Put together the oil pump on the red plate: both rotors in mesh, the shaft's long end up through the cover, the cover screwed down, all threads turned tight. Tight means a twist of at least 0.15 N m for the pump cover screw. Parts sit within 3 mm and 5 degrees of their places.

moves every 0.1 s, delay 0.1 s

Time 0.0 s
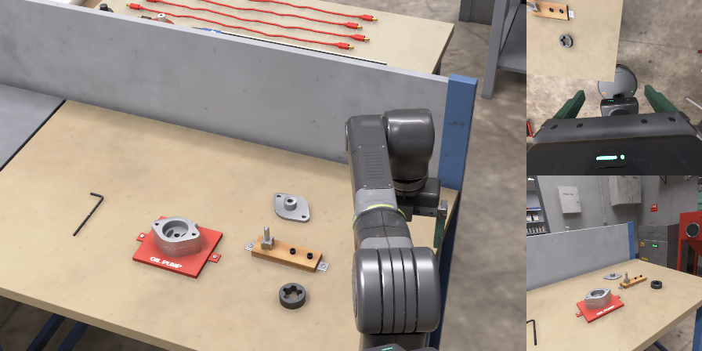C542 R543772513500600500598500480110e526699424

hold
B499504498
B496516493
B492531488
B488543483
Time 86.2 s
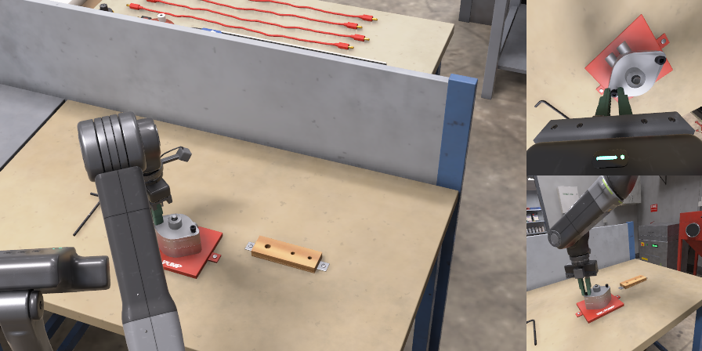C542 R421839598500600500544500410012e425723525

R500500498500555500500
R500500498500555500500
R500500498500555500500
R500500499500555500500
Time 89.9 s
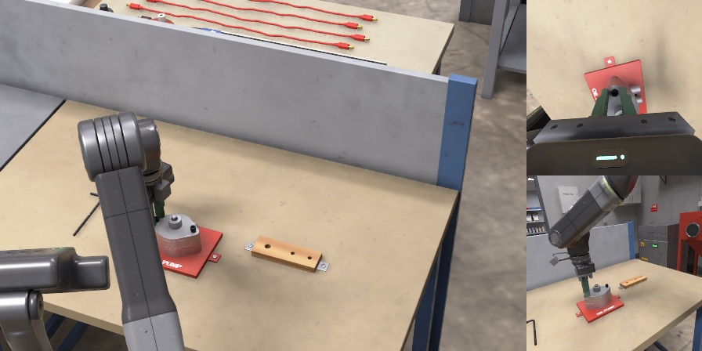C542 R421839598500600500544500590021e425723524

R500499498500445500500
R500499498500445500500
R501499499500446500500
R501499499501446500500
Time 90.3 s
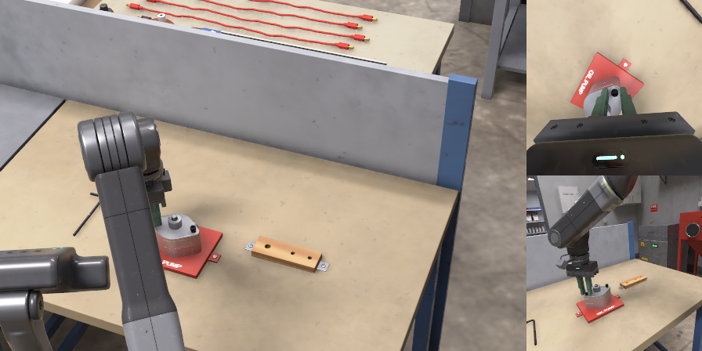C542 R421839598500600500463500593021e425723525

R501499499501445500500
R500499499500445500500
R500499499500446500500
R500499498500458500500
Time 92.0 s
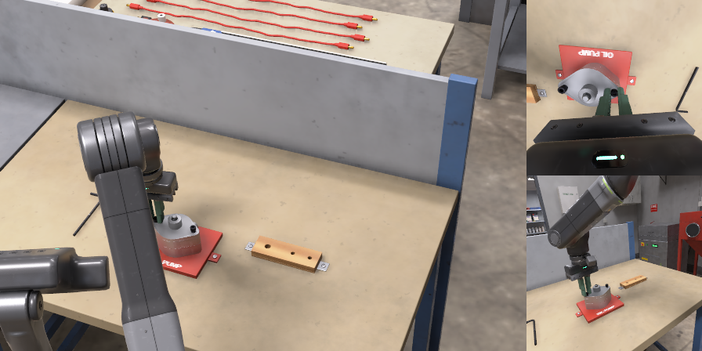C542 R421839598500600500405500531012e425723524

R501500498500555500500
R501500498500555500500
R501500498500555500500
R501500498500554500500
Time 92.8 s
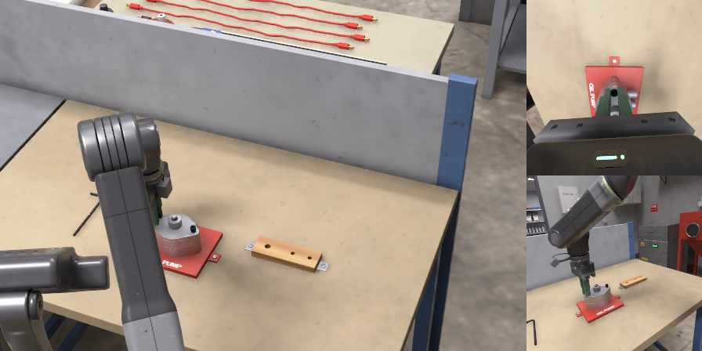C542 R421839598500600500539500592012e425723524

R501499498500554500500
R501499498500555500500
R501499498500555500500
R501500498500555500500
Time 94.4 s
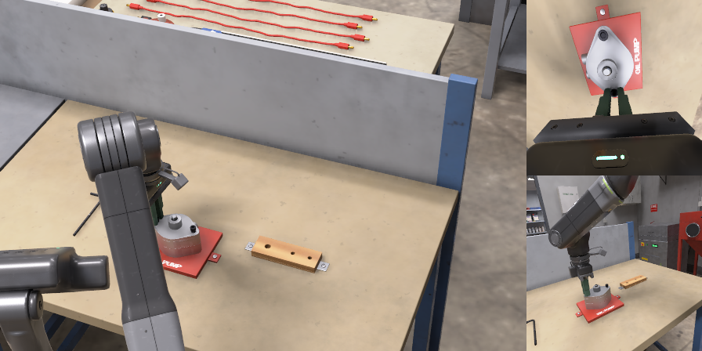C542 R421839598500600500446500416012e425723524

R501499498500542500500
R501499498499521500500
hold
hold
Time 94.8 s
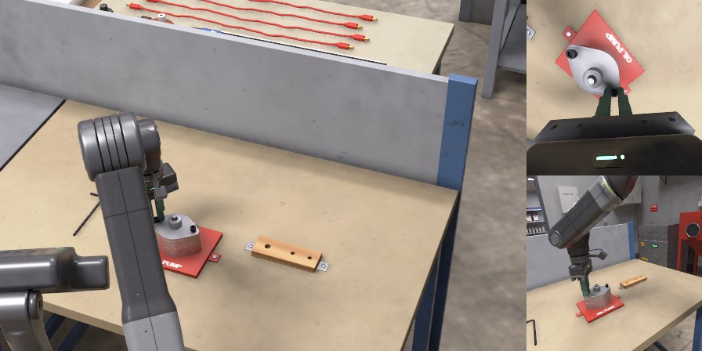C542 R421839598500600500412500452012e425723524

R501499499500499500510
R501499499500499500509
hold
hold
R500500498500496500500
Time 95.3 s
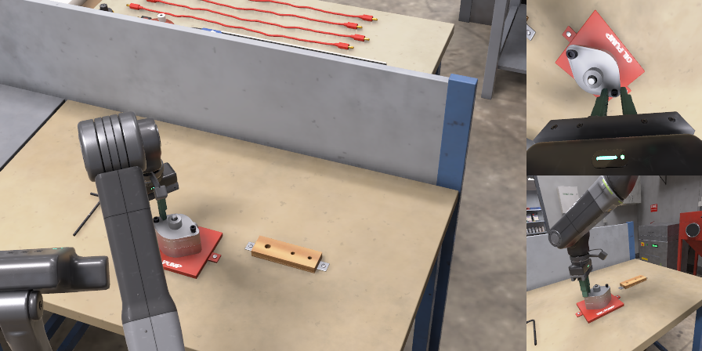C542 R421839598500600500413500451022e425723525

R500499498500477500500
R500499499500457500500
R500499499501447500500
R500499499501445500500
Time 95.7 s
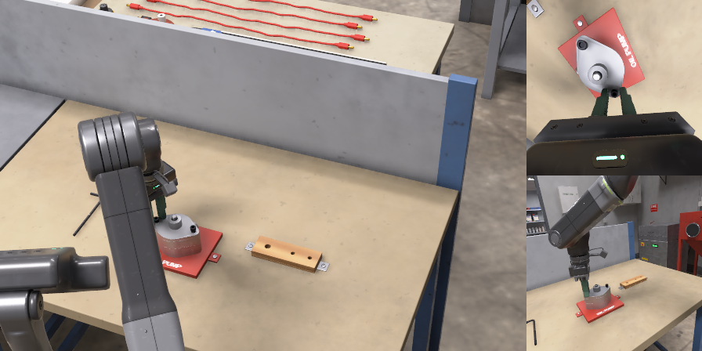C542 R421839598500600500434500425021e425723525

R500498499500446500500
R501499499500446500500
R501499499500445500500
R501499498500445500500
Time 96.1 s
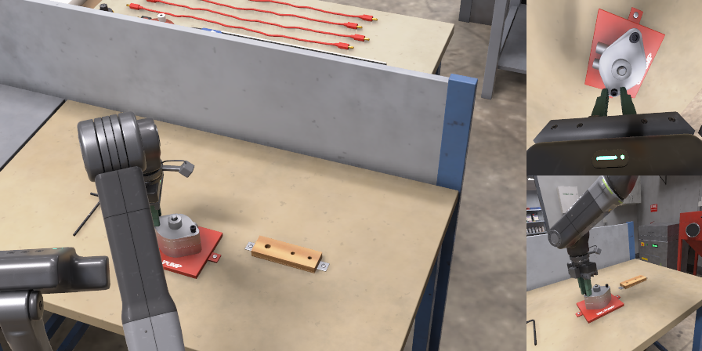C542 R421839598500600500510500400021e425723525

R500499498500446500500
R500499499500446500500
R500499499500445500500
R501499499500445500500
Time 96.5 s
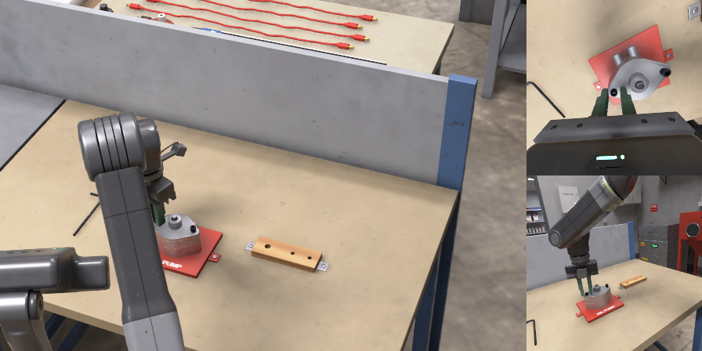C542 R421839598500600500580500440021e425723525

R501499498500446500500
R501499499500446500500
R500499499500445500500
R500499499500445500500
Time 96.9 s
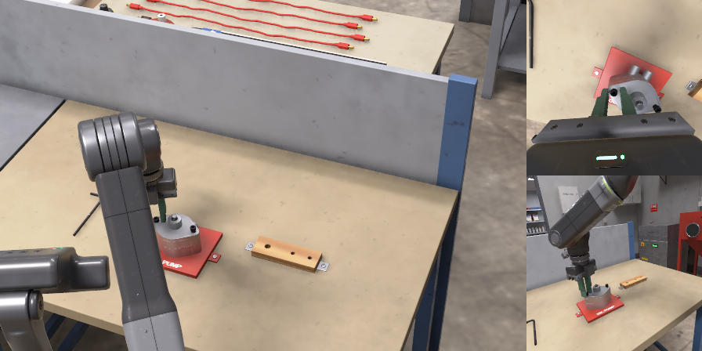C542 R421839598500600500598500518021e425723525

R500499498500446500500
R501499498501446500500
R501499499501445500500
R501499499500445500500
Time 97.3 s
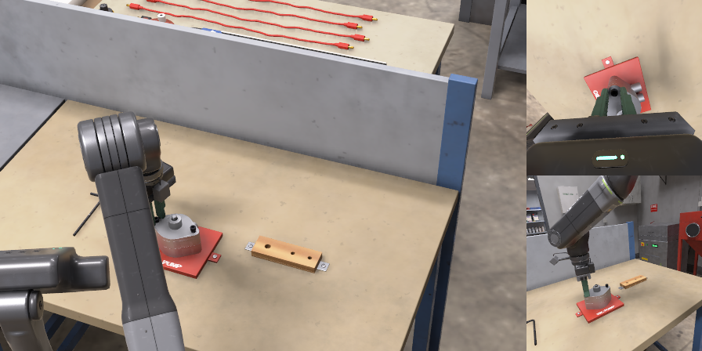C542 R421839598500600500553500585021e425723524

R500499499500446500500
R500499499500446500500
R500499498500445500500
R501499498500445500500
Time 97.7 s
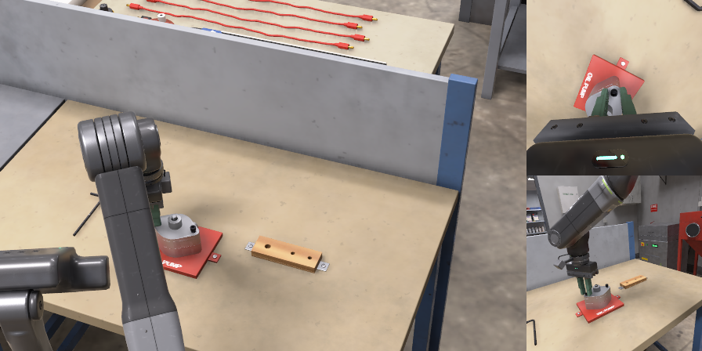C542 R421839598500600500474500597021e425723525

R501499499501446500500
R501499499501446500500
R500499499500445500500
R500499499500449500500
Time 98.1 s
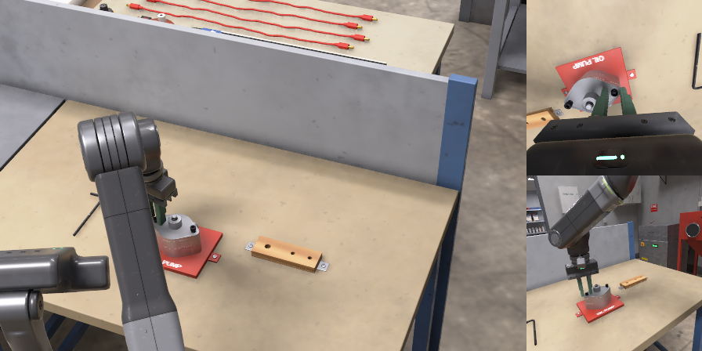C542 R421839598500600500411500546021e425723524

R500499499500468500500
R501499498
hold
R501499499500500500479
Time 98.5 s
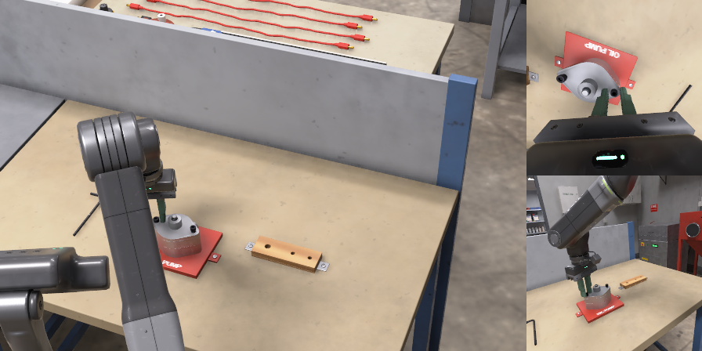C542 R421839598500600500400500499021e425723525

hold
hold
hold
hold
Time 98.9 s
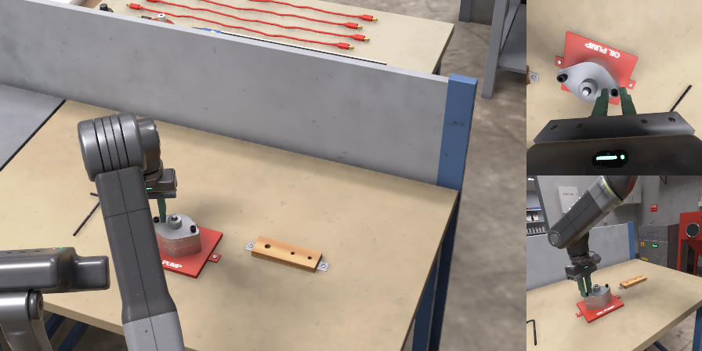C542 R421839598500600500400500499018e425723525

hold
R501499498500504500500
R501499498500523500500
R501499498500542500500
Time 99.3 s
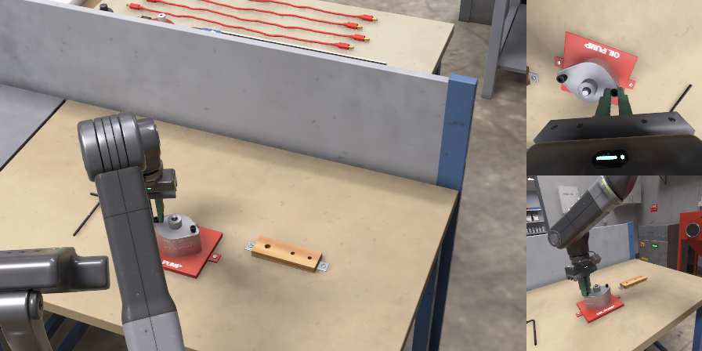C542 R421839598500600500400500501012e425723525

R501499498500551500500
R501499498500553500500
R501499498500554500500
R501499498500554500500
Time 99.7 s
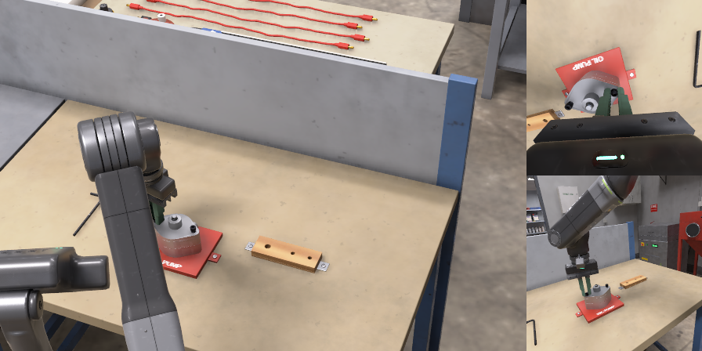C542 R421839598500600500424500565012e425723525

R501499498500553500500
R501499498500549500500
R501499498500531500500
R501499498500512500500
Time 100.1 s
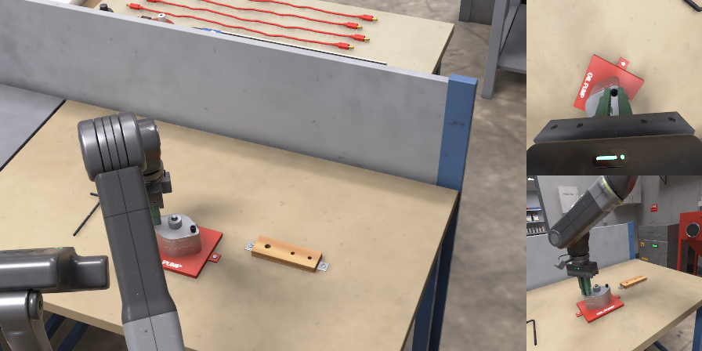C542 R421839598500600500492500600012e425723524

hold
hold
R501499498500521500500
R501499498500542500500
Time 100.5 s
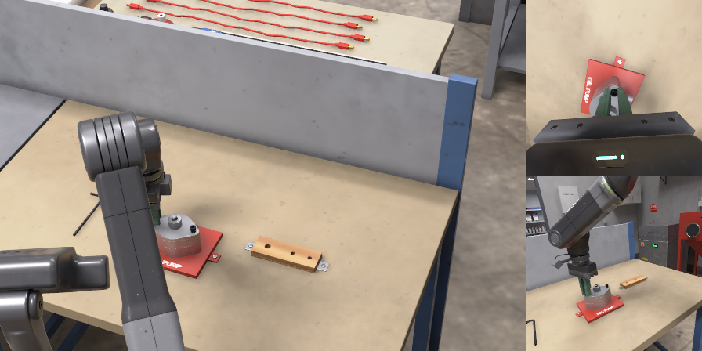C542 R421839598500600500503500600012e425723524

R501499498500550500500
R501499498500550500500
R501499498499550500500
R501499498499551500500
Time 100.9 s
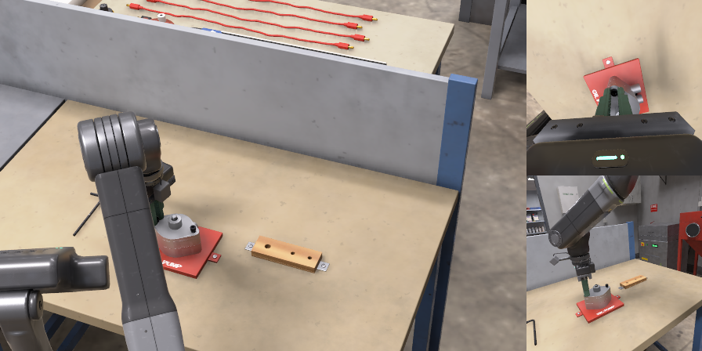C542 R421839598500600501565500576012e425723524

R500499499500551500500
R500499499500550500500
R501499499500550500500
R501499499500551500500
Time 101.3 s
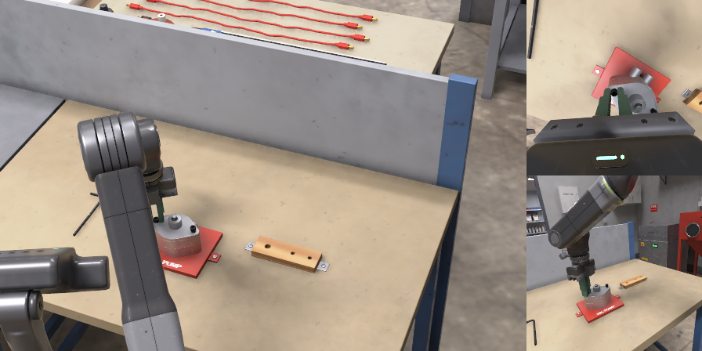C542 R421839598500600500600500510012e425723525

R501499499500551500500
R501499499500548500500
R501499499500536500500
R501499498500524500500
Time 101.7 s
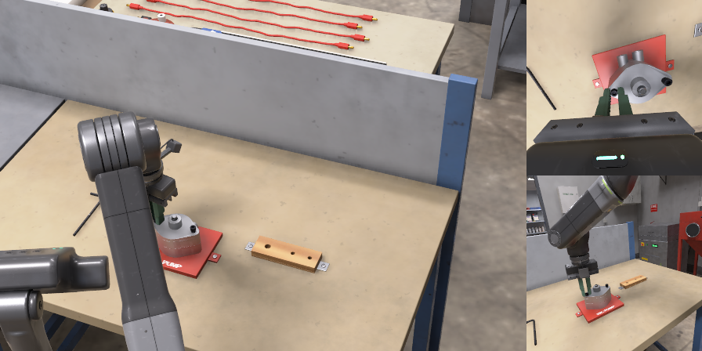C542 R421839598500600500580500439012e425723525

R500499498501518500500
R500499498500517499500
R501499498500517500500
R501499499500519500500
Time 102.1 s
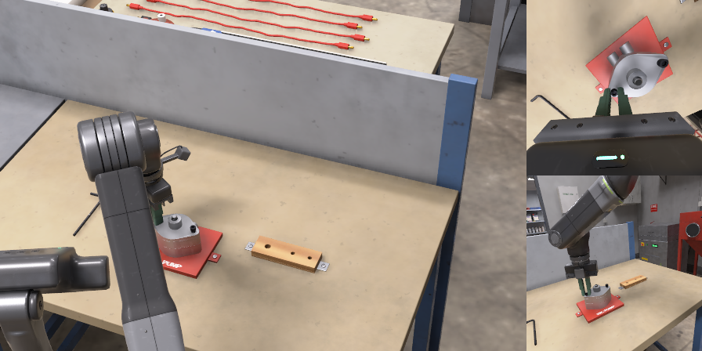C542 R421839598500600500557500418012e425723525

R501499499500530500500
R501499498500541500500
R501499498500535500500
R500499498500524500500
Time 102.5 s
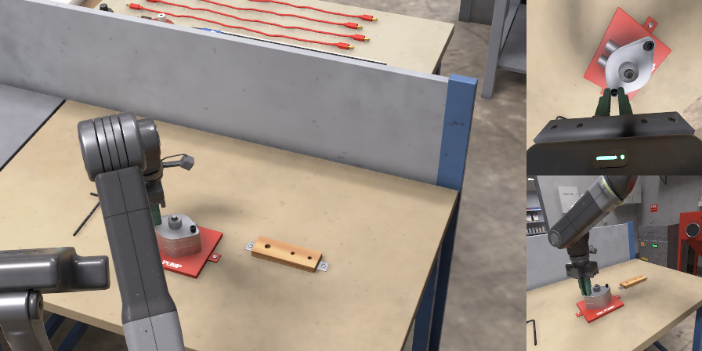C542 R421839598500600500516500401013e425723525

R500499498500518500500
R500499499500517500500
R501499499500517500500
R501499498500519500500
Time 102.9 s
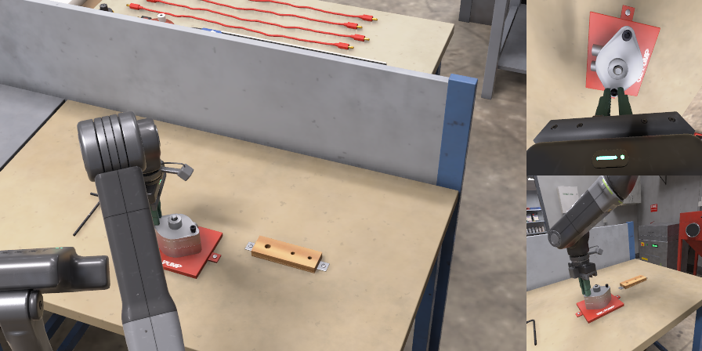C542 R421839598500600500484500401012e425723525

R501499498500530500500
R500499499500543500500
R500499499500549500500
R500499499501547500500
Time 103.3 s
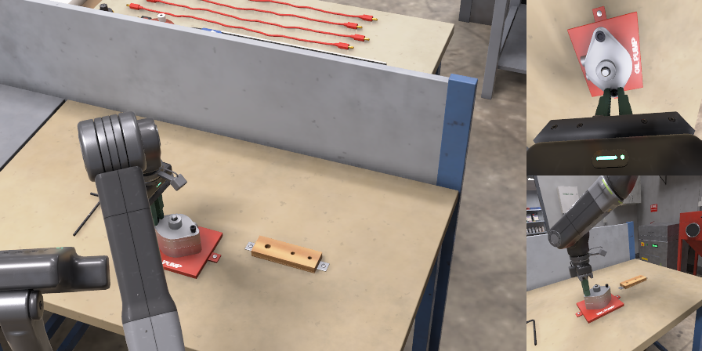C542 R421839598500600500443500418012e425723525

R501499499501530500500
hold
hold
R500499499500500500500
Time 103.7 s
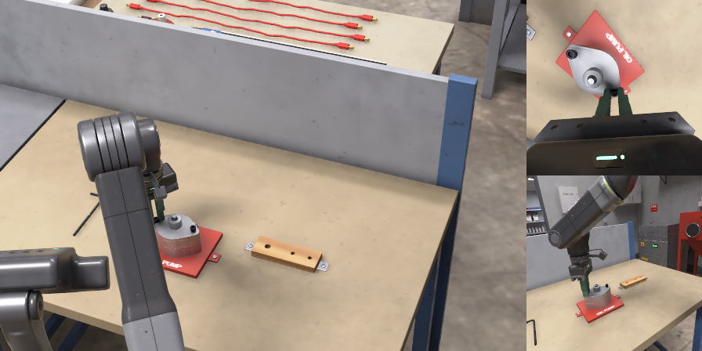C542 R421839598500600500413500451012e425723524

R500499499500500500510
R500499499500500500509
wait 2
R501500498500496500500
R501499498500477500500
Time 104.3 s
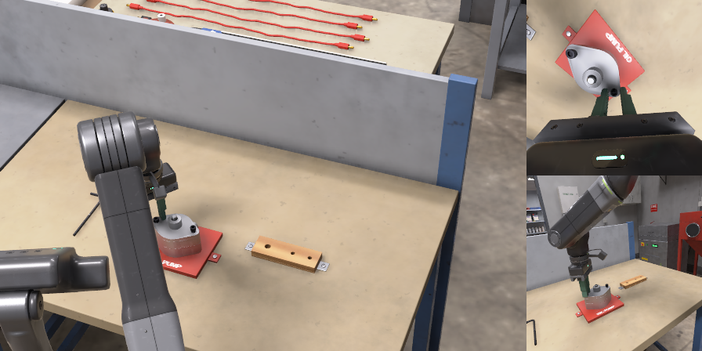C542 R421839598500600500413500451021e425723525

R501499498500457500500
R501499499500448500500
R500499499500446500500
R500499499500446500500
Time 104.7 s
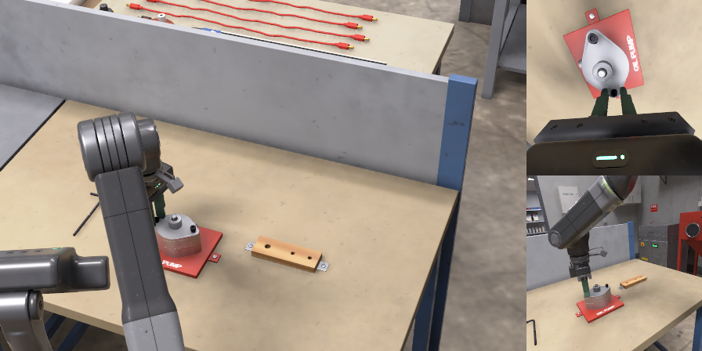C542 R421839598500600500450500413021e425723525

R501499498500446500500
R501499498500446500500
R501499499500446500500
R500499499500446500500
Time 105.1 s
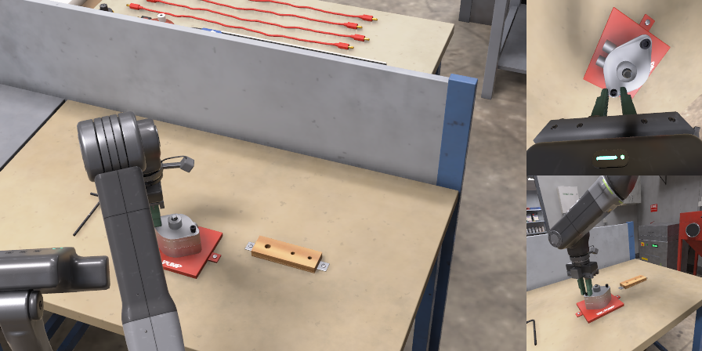C542 R421839598500600500529500404021e425723524

R500499499500446500500
R500499499500446500500
R501499499500446500500
R501499499500446500500
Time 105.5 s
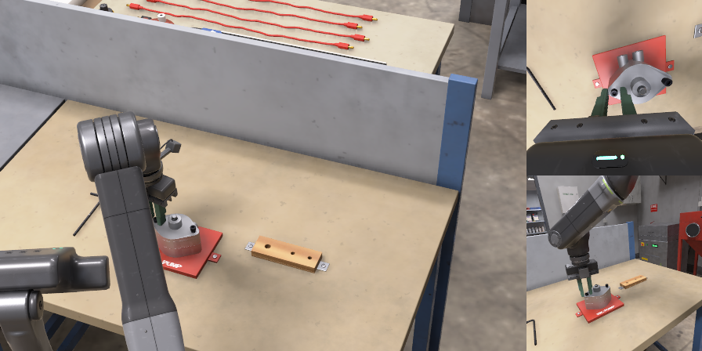C542 R421839598500600500590500456021e425723524

R501499498500446500500
R500499498500446500500
R500499499500449500500
R500499499500468500500
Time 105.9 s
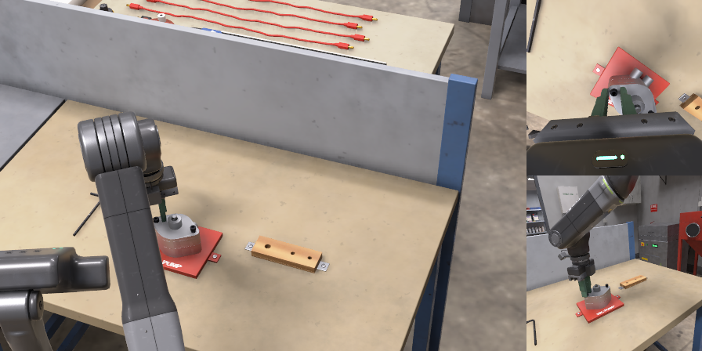C542 R421839598500600500594500535021e425723524

R501499499500489500500
hold
R501499499500500500479
R500499498
